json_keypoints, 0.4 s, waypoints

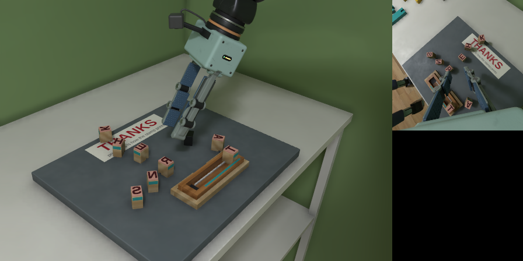R 659 -24 111, 6 43 -90, 99 -15 -1, 38. Camera 122 300 493, 70 -48 -54, -54 -84 6
{"arm": {"points": [652.2, -75.2, 219.2, 630.5, -19.3, 111.3, 688.1, -28.0, 110.9]}}

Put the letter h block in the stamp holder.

{"arm": {"points": [691.9, 12.8, 209.1, 700.3, 73.1, 101.7, 747.5, 39.0, 102.0]}}
